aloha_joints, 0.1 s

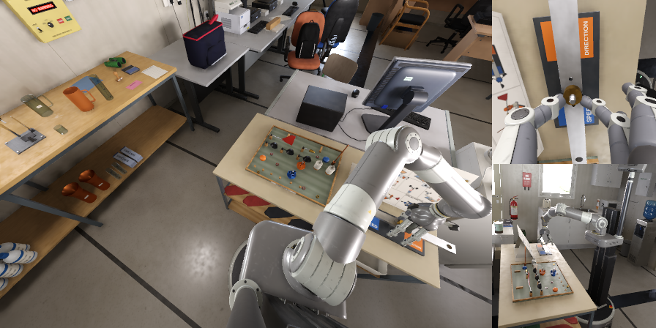R joints 19 73 -60 89 49 73 84, 382 -507 94, -1 1 -100, -92 39 1, 24, tips 0 -26 175, 30 94 176, 0 21 178, -30 94 176. Torso joints 869. Base. Camera 8 176 924, 52 14 -85, 25 -97 0
[0.340, 1.280, -1.046, 1.556, 0.861, 1.280, 1.467, 0.16, 0.000, -0.026, 0.175, 0.030, 0.094, 0.176, 0.000, 0.021, 0.178, -0.030, 0.094, 0.176, 0.869, 0.000, 0.000, 0.000]

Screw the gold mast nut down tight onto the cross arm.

[0.343, 1.280, -1.050, 1.559, 0.869, 1.280, 1.486, 0.06, 0.000, 0.003, 0.162, 0.030, 0.095, 0.176, 0.000, -0.022, 0.153, -0.030, 0.094, 0.176, 0.869, 0.000, 0.000, -0.001]
